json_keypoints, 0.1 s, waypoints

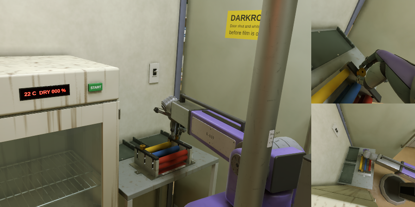R 747 -185 112, 0 2 -100, 43 -90 -2, 20, tips 15 30 122, 23 65 122, 6 64 123, -8 29 64, -17 31 57. Base. Camera -357 568 652, 84 -47 -26, -48 -88 5
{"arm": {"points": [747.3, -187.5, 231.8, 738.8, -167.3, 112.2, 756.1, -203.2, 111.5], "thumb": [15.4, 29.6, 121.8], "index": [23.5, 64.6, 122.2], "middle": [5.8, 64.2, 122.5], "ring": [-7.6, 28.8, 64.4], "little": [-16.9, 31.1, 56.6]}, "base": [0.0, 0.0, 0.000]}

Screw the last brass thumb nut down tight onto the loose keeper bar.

{"arm": {"points": [748.3, -185.9, 232.0, 748.1, -173.2, 112.0, 747.0, -197.7, 112.0], "thumb": [16.6, 43.2, 117.3], "index": [22.5, 59.6, 121.3], "middle": [5.8, 56.2, 119.5], "ring": [-8.6, 28.8, 62.4], "little": [-16.5, 31.2, 57.2]}, "base": [-0.2, 0.1, 0.000]}
